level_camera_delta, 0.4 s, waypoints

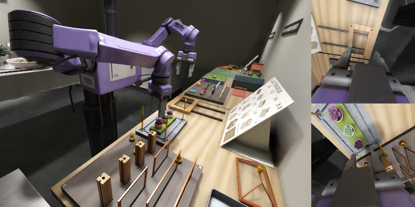R 27 281 512, 1 100 0, 56 0 -83, 46. L 184 186 828, 0 100 0, -85 0 53, 67. Base. Camera 392, 3 43 90, 100 -7 0

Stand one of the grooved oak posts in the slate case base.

R483490392500607500492 L500500499500500499500 B500500500
